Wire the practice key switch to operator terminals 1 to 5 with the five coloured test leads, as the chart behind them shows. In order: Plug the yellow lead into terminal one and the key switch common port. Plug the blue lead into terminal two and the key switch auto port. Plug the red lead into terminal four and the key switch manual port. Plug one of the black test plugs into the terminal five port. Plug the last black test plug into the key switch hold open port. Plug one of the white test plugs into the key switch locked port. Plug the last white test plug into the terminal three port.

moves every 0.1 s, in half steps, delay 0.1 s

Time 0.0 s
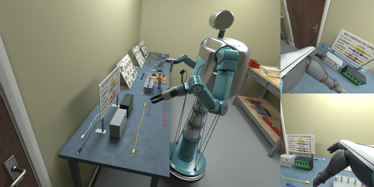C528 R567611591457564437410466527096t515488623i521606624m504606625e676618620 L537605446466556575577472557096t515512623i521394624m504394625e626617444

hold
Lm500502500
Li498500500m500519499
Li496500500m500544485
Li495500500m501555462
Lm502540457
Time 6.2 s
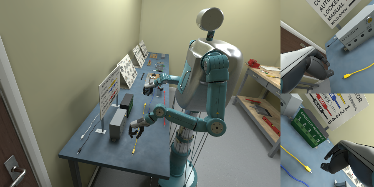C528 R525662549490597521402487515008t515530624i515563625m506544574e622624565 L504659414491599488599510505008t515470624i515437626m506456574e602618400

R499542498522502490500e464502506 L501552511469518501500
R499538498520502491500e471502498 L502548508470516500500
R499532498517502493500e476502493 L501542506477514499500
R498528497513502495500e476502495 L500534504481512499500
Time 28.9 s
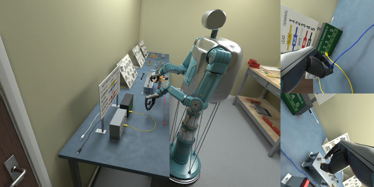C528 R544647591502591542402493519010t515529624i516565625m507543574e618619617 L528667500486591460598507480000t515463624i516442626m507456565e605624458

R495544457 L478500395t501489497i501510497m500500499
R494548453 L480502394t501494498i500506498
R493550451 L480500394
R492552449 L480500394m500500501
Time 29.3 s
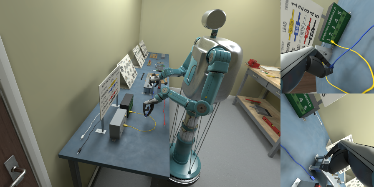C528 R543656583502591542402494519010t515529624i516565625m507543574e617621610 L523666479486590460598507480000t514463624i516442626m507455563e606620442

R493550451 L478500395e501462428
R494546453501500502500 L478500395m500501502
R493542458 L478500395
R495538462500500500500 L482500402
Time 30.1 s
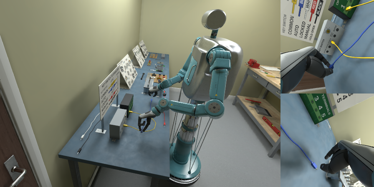C528 R541673566502590543402493520010t515529624i516565625m507543574e614623594 L515666438486590460598507480000t515464624i516442626m507456565e607605418

R498514488 L493500467
R498508492 L497500481
hold
hold
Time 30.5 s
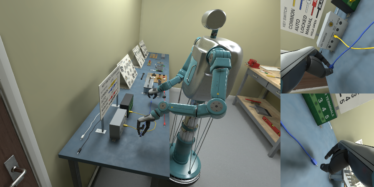C528 R540676563502590543402493520010t515529624i516565625m507543574e612623591 L514666431486590460598507480000t515464624i516442626m507456565e607602415

hold
R501514497500496500500
R500530491500494500500
R500538491498492501500
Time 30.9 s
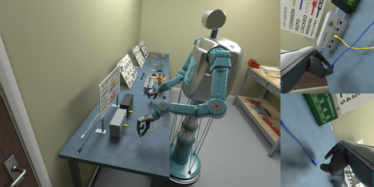C528 R540678563502590543402493518010t515529624i516565625m507543574e612623591 L514666430486590460598507480000t515464624i516442626m507456565e607602415

R499538494498494501500
R499532498
R499524498
R499512498
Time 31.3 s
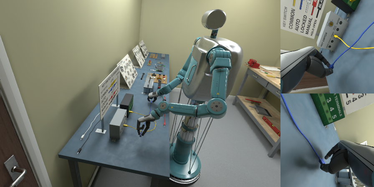C528 R540685562500590543401493515010t515529624i516565625m507543574e612623590 L514666430486590460598507480000t515464624i516442626m507456565e607602415

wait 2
Rt500503500i499499500
Rt500505500i499497500
Ri500497500
Rt500504500i500496500
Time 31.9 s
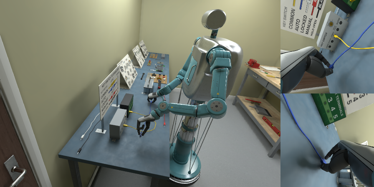C528 R540686561500591543401493515007t515531624i515564625m507543574e612623589 L514666430486590460598507480000t515464624i516442626m507456565e607602415

Rt500504500i500496500
Rt500504500i500496500
Rt500504500i500496500
Rt500502499i500498499
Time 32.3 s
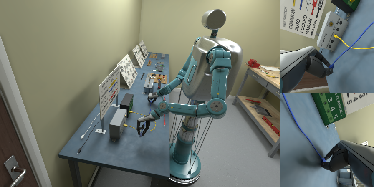C528 R540686561500591543401493515001t515536625i516560625m507544574e612623589 L514666430486590460598507480000t515464624i516442626m507456565e607602415

Rt501507497i501493497m500500498
Rt501512496i502489496m500500497
Rt501512496i502489496m500500497
Rm500500497 Lt500494499
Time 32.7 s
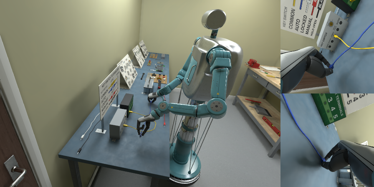C528 R540686561500591543401493515000t515537624i516558625m507544573e612623589 L514666430486590460598507480000t515464624i516442626m507456565e607602415

Ri502489496m500500497
Rm500500497
Rm500500497
hold
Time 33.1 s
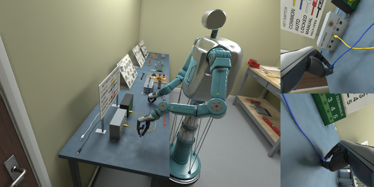C528 R540686561500590543401493515000t515537624i516558625m507544569e612623589 L514666430486590460598507480000t514464625i516442626m507456565e607602415

R502488499500498500500m500500497 L501496502500502500500
R501466497500496500500 L503490505500504500500
R502440492500490500500m500500497 L508480514500510500500
R506418485500480500500 L514470524500520500500
